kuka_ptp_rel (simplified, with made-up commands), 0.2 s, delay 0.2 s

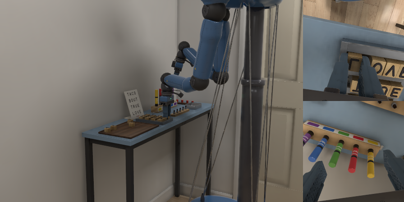R joints 26 -9 138 0 -110 -35, 372 -357 224, 29 -14 -95, -13 97 -19, 94. L joints -46 10 82 0 -93 30, 370 -89 34, 0 0 -100, 28 96 0, 21. Torso joints 765. Base. Camera -67 2035 531, 24 -95 -18, -97 -24 0

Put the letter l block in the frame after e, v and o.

L: GRIP(35.7)
